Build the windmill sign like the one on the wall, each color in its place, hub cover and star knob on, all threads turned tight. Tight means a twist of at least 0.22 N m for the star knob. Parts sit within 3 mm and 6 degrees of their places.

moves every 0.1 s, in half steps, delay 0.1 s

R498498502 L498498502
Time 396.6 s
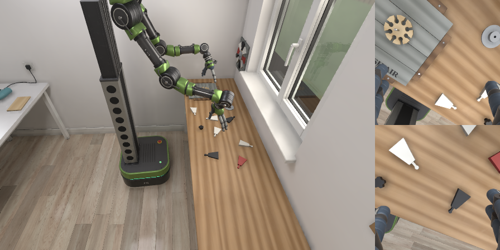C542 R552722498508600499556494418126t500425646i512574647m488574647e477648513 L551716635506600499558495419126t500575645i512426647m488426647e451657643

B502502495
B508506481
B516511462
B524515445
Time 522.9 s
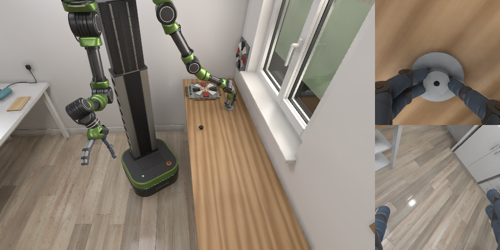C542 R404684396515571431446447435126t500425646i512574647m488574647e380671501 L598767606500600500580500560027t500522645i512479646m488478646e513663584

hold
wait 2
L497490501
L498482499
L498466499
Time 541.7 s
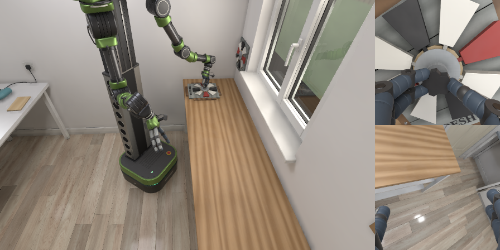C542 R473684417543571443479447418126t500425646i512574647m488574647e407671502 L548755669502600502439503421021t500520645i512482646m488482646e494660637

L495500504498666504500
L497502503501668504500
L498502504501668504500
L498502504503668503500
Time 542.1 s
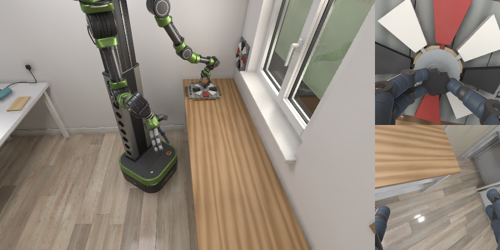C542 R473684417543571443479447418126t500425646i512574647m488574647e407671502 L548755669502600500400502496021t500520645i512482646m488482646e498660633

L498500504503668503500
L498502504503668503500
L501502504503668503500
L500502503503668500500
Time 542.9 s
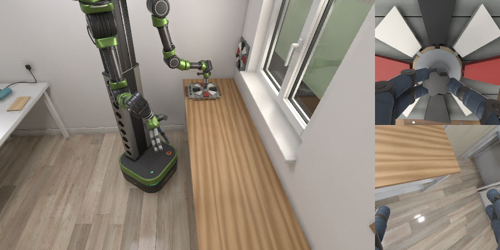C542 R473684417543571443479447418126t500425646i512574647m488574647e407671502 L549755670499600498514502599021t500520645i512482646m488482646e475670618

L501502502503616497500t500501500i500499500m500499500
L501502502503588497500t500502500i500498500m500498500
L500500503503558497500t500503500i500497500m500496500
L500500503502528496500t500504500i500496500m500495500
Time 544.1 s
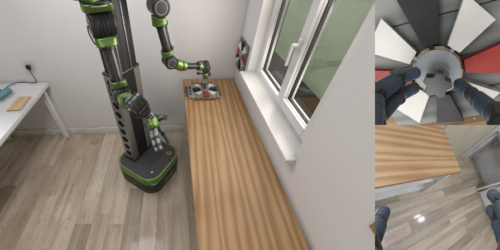C542 R473684417543571443479447418126t500425646i512574647m488574647e407671502 L548755669500600499517501599045t500531645i512469646m488469646e471671617

L498496504503336500500
L497496503501334502500
L496496501501334502500
L494496500500334503500
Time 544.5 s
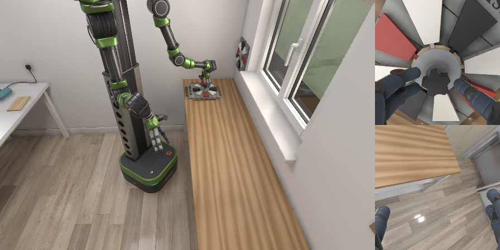C542 R474684417543571443479447418126t500425646i512574647m488574647e407671502 L548756670501600500436501577044t500531645i512469646m488469646e484668622

L495496497498334501500
L495496497498334501500
L495496497498334501500
L497496497497334503500
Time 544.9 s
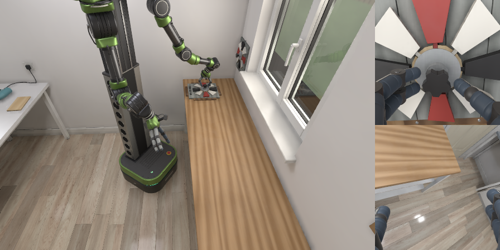C542 R474684417543571443479447418126t500425646i512574647m488574647e407671502 L548755670501600501400501500044t500531645i512469646m488469646e497661631

L497496497496334501500
L499496498497334500500
L497498497497334500500
L499498498498334501500
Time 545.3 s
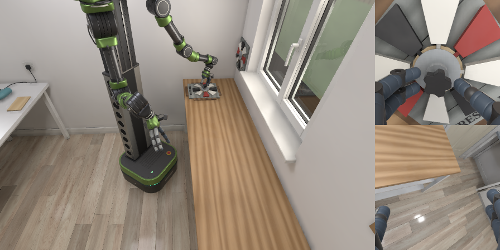C542 R474684417543571443479447418126t500425646i512574647m488574647e407671502 L548755669501600501437501423044t500531645i512469646m488469646e498658638

L497498497497334500500
L500498497499334498500
L500498497499336498500
L500498497499342498500
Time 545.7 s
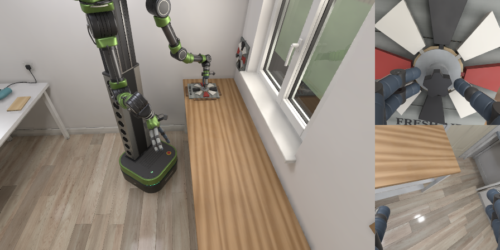C542 R474684417543571443479447418126t500425646i512574647m488574647e407671502 L549755669499600501519501402044t500531645i512469646m488469646e488664636

L499496498499356498500t500497500i500504500m500503500
L499496498500390497500t500489500i500511500m500511500
L500498500500424497500t500489500i500511500m500511500
L500498500t500490500i500511500m500511500
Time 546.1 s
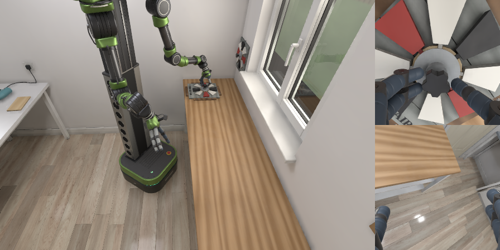C542 R474684417543571443479447418126t500425646i512574647m488574647e407671502 L549755669499600500576501435037t500527645i512473646m488473646e476669627

Lt500500499i500499500m500500499
Lt500498498i500499499m500503498
Lt500495497i500502498m500505497
Lt500498499i500501499m500504499
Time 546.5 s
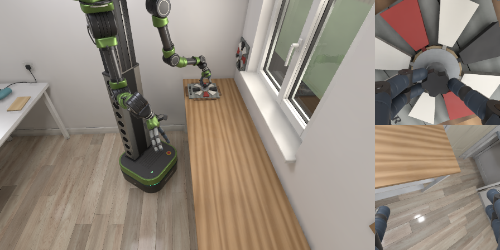C542 R474684417543571443479447418126t500425646i512574647m488574647e407671502 L549755669500600500586500450028t500522644i512478646m488476646e473670624

Lt500499500i500501500
Lt500499500m500504499
Lt500497500i500502500m500505499
L498498501500504500500
L498498501500512500500t500496499i500503499m500506499
L497498500500538500500
L497498500500574500500m500506499
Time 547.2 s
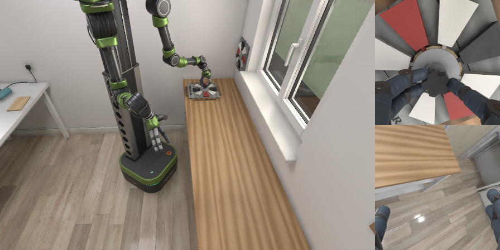C542 R474684417543571443479447418126t500425646i512574647m488574647e407671502 L549755669500600500586500449027t500521645i512479646m488476646e474670624

L497500500500610500500
L496498501500638500500t500496499i500503500
L496498501498654501500t500495499m500505499
L494498500497662500500t500494499i500503500m500505499
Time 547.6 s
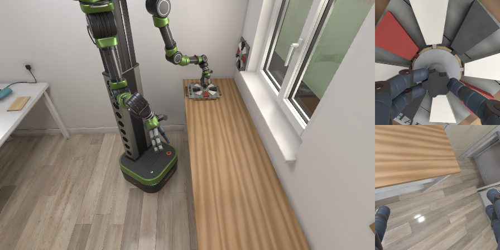C542 R473684417543571443479447418126t500425646i512574647m488574647e407671502 L549755669500600501561501420025t500521645i512480646m488478646e480667630

L494498500497666503500t500493498i500503499m500505499
L494498500497666503500
L496498501497666503500t500492498i500504499m500505499
L496498501498666501500
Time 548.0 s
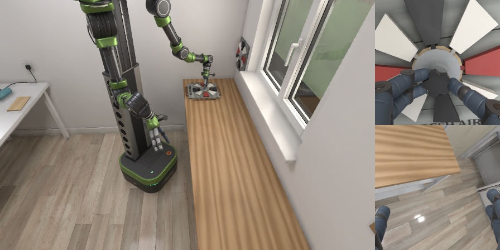C542 R474684417543571443479447418126t500425646i512574647m488574647e407671502 L548756669501600501470501405023t500521645i512481646m488480646e492661638

L494496502500666503500
L495498504500668503500
L497498503503668503500
L498498504501666502500
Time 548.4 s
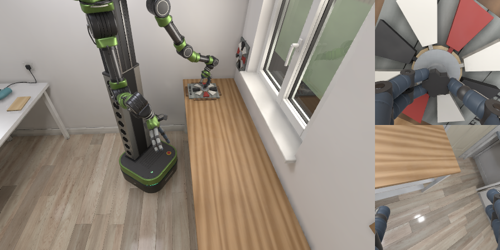C542 R474684417543571443479447418126t500425646i512574647m488574647e407671502 L548756669502600500412501452023t500520645i512481646m488480646e499659636

L498498504501666502500t500494498
L500498503501666502500t500493498
L500498503501666502500
L500498503503666500500
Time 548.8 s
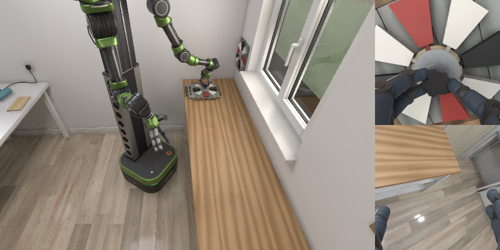C542 R473684417543571443479447418126t500425646i512574647m488574647e407671502 L548756670501600499412502548022t500520645i512481646m488480646e493664627

L500498500503666500500t500495499m500503499
L500498500503666500500t500496499i500503499m500502499
L500498500503660500500
L500498500502652499500t500495498m500503499
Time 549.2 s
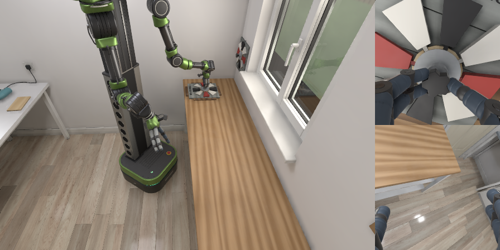C542 R473684417543571443479447418126t500425646i512574647m488574647e407671502 L549756670500600498481502598023t500520645i512481646m488480646e479669620

L500498500503634497500t500497499i500502499m500502499
L500498500502614496500t500499500i500500501m500501500
L498498501502588496500t500502500i500498500m500498500
L498498501502560496500t500503500i500497500m500497500
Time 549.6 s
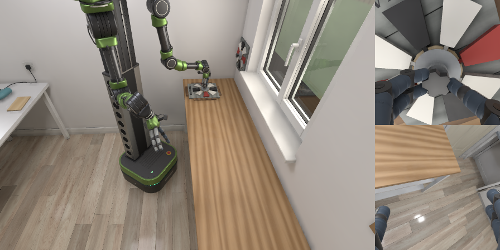C542 R474684417543571443479447418126t500425646i512574647m488574647e407671502 L549755670499600499554501584023t500521645i512481646m488480646e469672616

L498498501502532499500t500504500i500496500m500496500
L498500501502510499500t500508500i500491500m500491500
L497500503500484500500m500490500
L496500501500458500500m500491500
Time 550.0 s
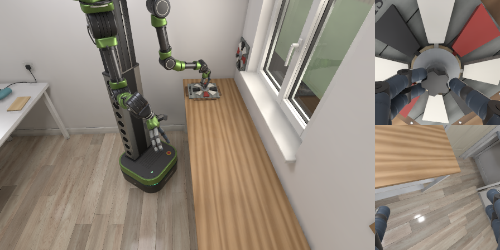C542 R474684417543571443479447418126t500425646i512574647m488574647e407671502 L549755670500600500573500568033t500526645i512476646m488475646e466672615

L496500501498428501500m500498500
L497498500500402500500
L498498501500376500500
L500498503502358499500
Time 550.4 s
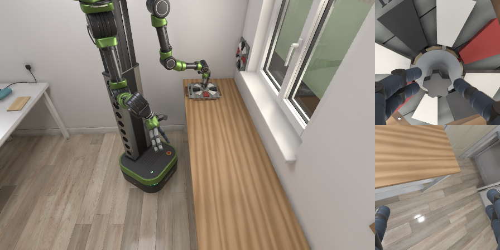C542 R473684417543571443479447418126t500425646i512574647m488574647e407671502 L548756670499600499550501587044t500531645i512471646m488469646e469672616

L498498504503344500500
L497496505503338500500
L497496503503334500500
L496496501501334502500
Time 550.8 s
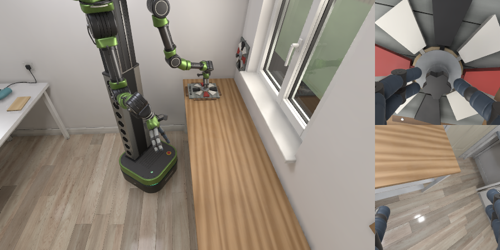C542 R474684417543571443479447418126t500425646i512574647m488574647e407671502 L548756670501600499475501597044t500531645i512471646m488469646e479669620

L496496501500334503500
L494496500500334503500
L496496498498334501500
L495496497498334501500
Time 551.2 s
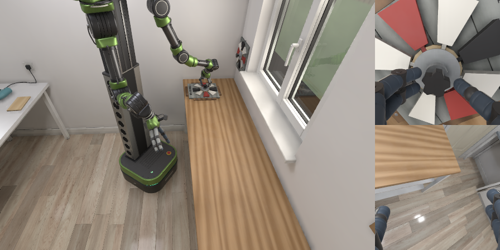C542 R474684417543571443479447418126t500425646i512574647m488574647e407671502 L548756670501600500409501542044t500531645i512471646m488469646e493664628

L496496495498334501500
L497496497497334503500
L497496497497334500500
L497498497497334500500
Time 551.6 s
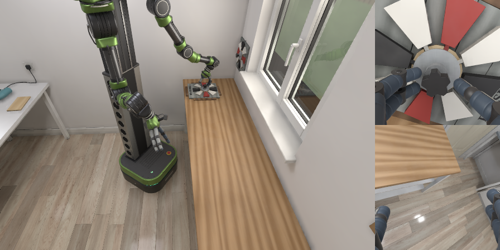C542 R474684417543571443479447418126t500425646i512574647m488574647e407671502 L548756669501600501410501457044t500531645i512471646m488469646e499658636

L499498498497334500500
L499498498497334500500
L499496498497334500500
L500498497499334498500
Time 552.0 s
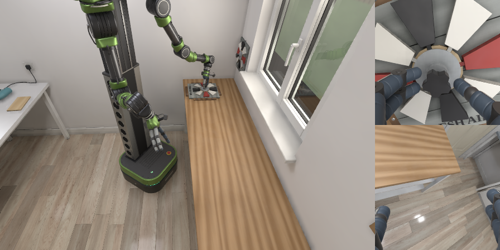C542 R474684417543571443479447418126t500425646i512574647m488574647e407671502 L548756669500600501465501406044t500531645i512471646m488469646e492661638

L500498497499340498500
L499498498499348498500
L499496498499372498500t500492500i500508500m500508500
L499496498500406497500t500489500i500511500m500511500
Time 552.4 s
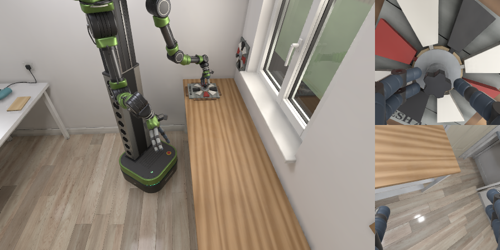C542 R474684417543571443479447418126t500425646i512574647m488574647e407671502 L549756669499600500557501418044t500531645i512470646m488469646e480667630

L499496498500442497500t500489500i500511500m500511500
Lt500501500i500499500m500500501
L498500501t500498498i500499499m500501499
L498500501t500495497i500502498m500503498
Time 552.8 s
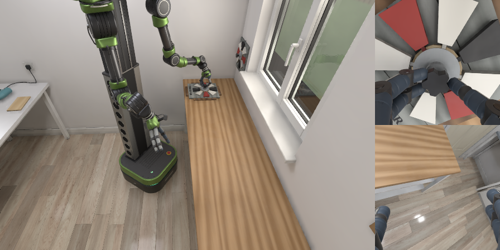C542 R474684417543571443479447418126t500425646i512574647m488574647e407671502 L549755669500600500586500449028t500523646i512479647m488477647e474670624

Lt500494498i500503499
Lt500499500i500501500m500501500
Lt500497500i500501500m500502500
L497498500500506500500t500496500i500502500m500503500
L497498500500514500500i500503500m500504499
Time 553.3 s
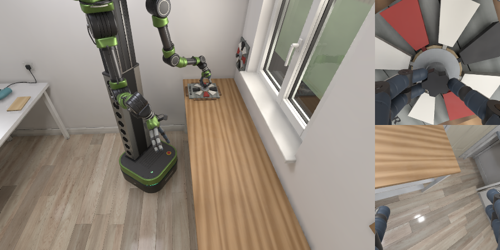C542 R474684417543571443479447418126t500425646i512574647m488574647e407671502 L549755669500600500587500450027t500522645i512479646m488477646e473670624

L497500500500540500500t500495499m500505499
L497500500500574500500i500504499
L496500501500610500500
L496500501500638500500
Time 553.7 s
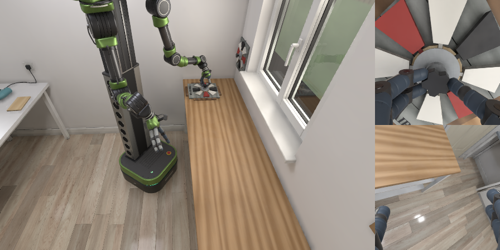C542 R473684417543571443479447418126t500425646i512574647m488574647e407671502 L549755669500600500573500431025t500522645i512480646m488479646e475669626

L496498501498654501500t500494498i500504499
L494498500498662501500t500493498i500504499m500504499
L494498500497664503500t500492498i500505499
L494498500497666503500
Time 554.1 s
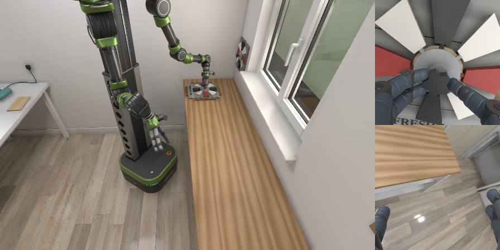C542 R474684417543571443479447418126t500425646i512574647m488574647e407671502 L548756669501600501502501400024t500521645i512481646m488480646e486664635

L496498501497666503500
L494498502498666501500m500504499
L494498502500666503500i500506499
L497498503500666503500
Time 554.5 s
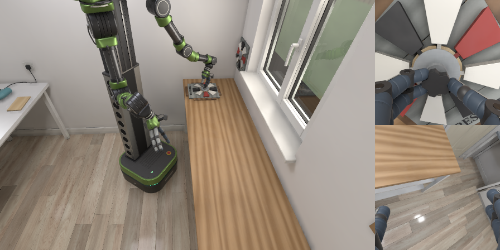C542 R474684417543571443479447418126t500425646i512574647m488574647e407671502 L548756669501600500424501435023t500520645i512481646m488480646e498658638

L497498503500666503500
L497498503500666503500
L497498503501666502500
L500498503501666502500
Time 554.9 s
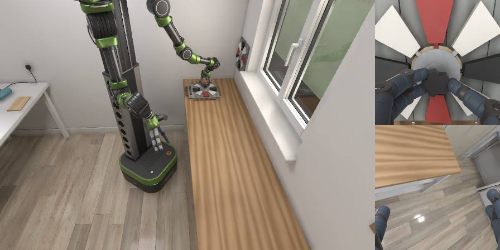C542 R474684417543571443479447418126t500425646i512574647m488574647e407671502 L548756670501600499401501517023t500520645i512481646m488480646e498660632

L500498503503666500500
L500498503503666500500
L498498501503666500500
L500498500503666500500t500492498i500507498
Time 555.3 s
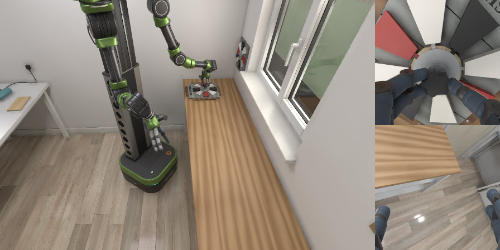C542 R473684417543571443479447418126t500425646i512574647m488574647e407671502 L549756670501600499450501587023t500520645i512481646m488480646e486667623

L500498500503660500500t500494498i500506498m500503500
L500500500502650499500t500493498i500507498
L500498500503634497500t500496499i500503499m500502500
L498498501502614496500t500499500i500499500m500500499
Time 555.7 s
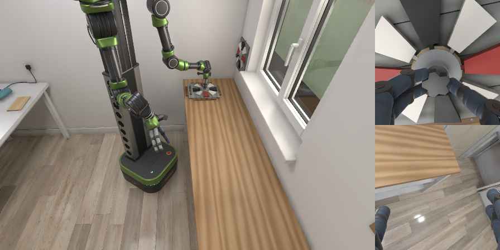C542 R474684417543571443479447418126t500425646i512574647m488574647e407671502 L549756670499600499532502595022t500520645i512481646m488480646e473671617

L498498501502588496500t500502500i500498500m500498499
L498500501500560497500t500503500i500497500m500497500
L498498501502532499500t500504500i500496500m500496500
L498498501502508499500t500508500i500491500m500491500
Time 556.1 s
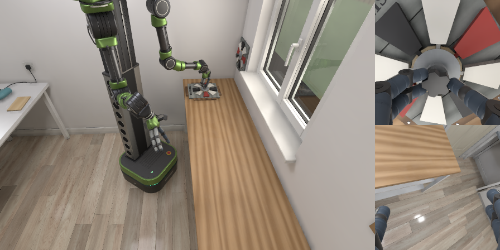C542 R474684417543571443479447418126t500425646i512574647m488574647e407671502 L549756670500600500571500570027t500523645i512479646m488478646e467672615

L497500503500482500500m500490500
L496500501500454500500t500505500m500491500
L497500500500424500500m500498500
L498498501500398500500
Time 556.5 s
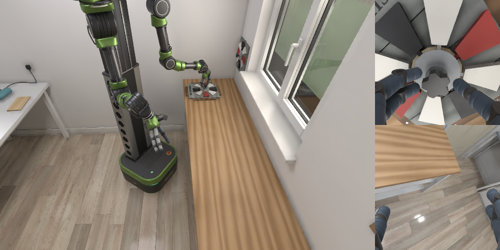C542 R473684417543571443479447418126t500425646i512574647m488574647e407671502 L549756670500600500564500577044t500530645i512471646m488468646e467672615

L500498503500374500500
L498498504502356499500
L498496504503344500500
L497496503503336500500
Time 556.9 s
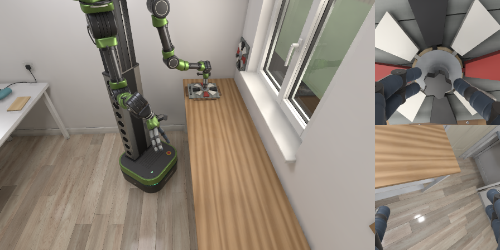C542 R474684417543571443479447418126t500425646i512574647m488574647e407671502 L548756670500600498504502600044t500531645i512470646m488469646e473671618

L497496503503334500500
L496496501501334502500
L496496501500334503500
L496496498500334503500
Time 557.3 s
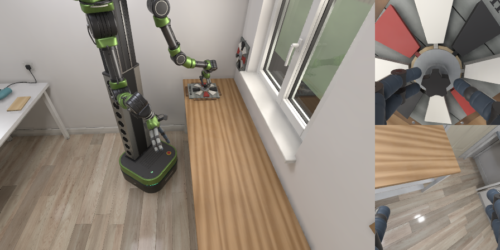C542 R474684417543571443479447418126t500425646i512574647m488574647e407671502 L548756670501600500426501567044t500531645i512470646m488469646e487667624

L495496497498334501500
L495496497498334501500
L495496497498334501500
L497496497497334503500
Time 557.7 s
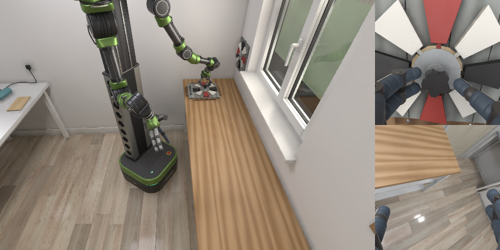C542 R474684417543571443479447418126t500425646i512574647m488574647e407671502 L548756670501600501400501497044t500531645i512470646m488469646e498660633

L497496497497338500500
L499498498497344500500
L497498497497366500500t500492500i500508500m500507500
L499498498497400500500t500489500i500511500m500511500
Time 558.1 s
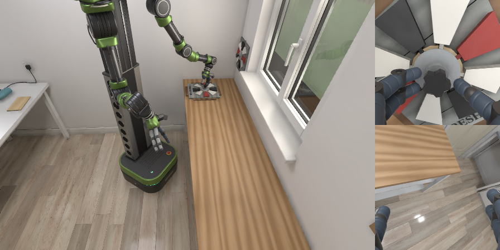C542 R474684417543571443479447418126t500425646i512574647m488574647e407671502 L548756670500600501446501416043t500530645i512471646m488470646e497659638

L497496497497438500500t500488500i500511500m500511500
Lt500499500i500499500m500503500
Lt500498498i500499499m500500499
Lt500495498i500502499m500502499
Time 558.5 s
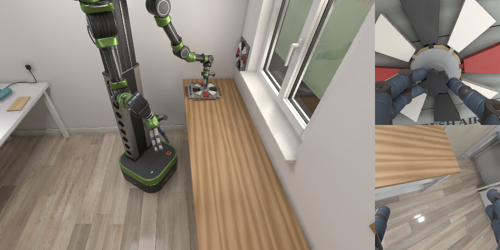C542 R474684417543571443479447418126t500425646i512574647m488574647e407671502 L548756669500600500478500402028t500523646i512478646m488477647e492661638

Lt500496498m500502499
Lt500498500i500502500m500502500
Lt500497500i500502500
Lt500496499m500503499
Lt500495498i500503499m500504499
L498498501500510500500
